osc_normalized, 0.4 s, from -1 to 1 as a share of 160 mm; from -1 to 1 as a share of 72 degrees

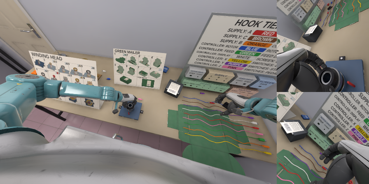R 420 -352 222, 0 0 -100, 100 0 0, 57, tips 15 11 124, 24 83 125, 6 83 125. L 383 150 80, 0 1 -100, -69 72 0, 44, tips 14 -19 124, 24 -78 125, 5 -77 125. Base. Head 14 55. Camera 105 18 667, 56 14 -82, 24 -97 0

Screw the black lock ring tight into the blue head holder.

[0.000, 0.000, 0.000, 0.000, 0.000, 0.000, -0.20, 0.000, 0.000, 0.000, 0.000, 0.000, 0.000, 0.000, 0.000, 0.000, 0.002, 0.000, -0.001, 0.000, -0.003, 0.341, -0.01, -0.003, 0.017, 0.001, 0.002, -0.011, 0.000, -0.001, -0.021, 0.001, 0.000, 0.000, 0.000, 0.000, 0.000]
